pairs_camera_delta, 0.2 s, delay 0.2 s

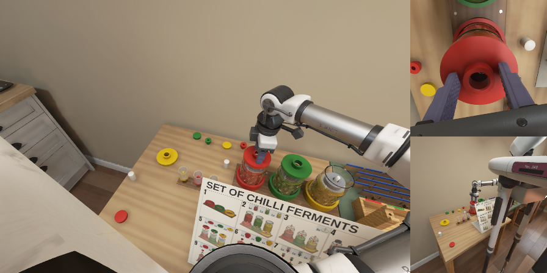R 186 60 623, 0 68 73, -12 72 -68, 50. Base. Camera 670, 0 -69 -72

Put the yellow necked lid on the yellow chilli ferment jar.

position x=-15 y=-16 z=-12 rotation rx=+0.0 ry=+0.1 rz=+0.0 grip=+1 | base forward=+0 left=+0 turn_left=+0.0
